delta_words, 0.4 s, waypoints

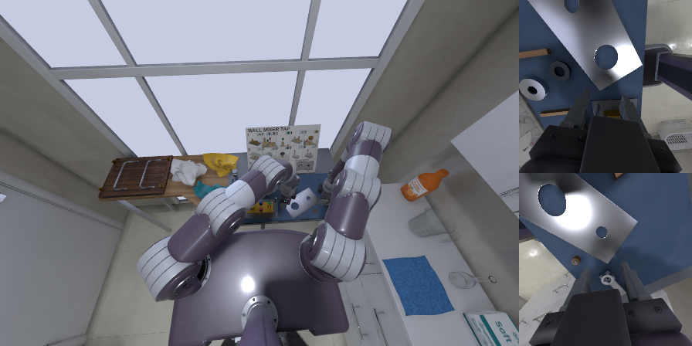R 336 862 388, 1 100 1, 29 -2 96, 56. L 131 863 369, 0 100 -1, -24 -1 -97, 56. Base. Camera 932, 0 84 54, 100 0 0

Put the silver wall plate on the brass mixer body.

R right 3 down 1 away 4 ccw 2 tipleft 1 L down 2 tipaway 0 B500500500
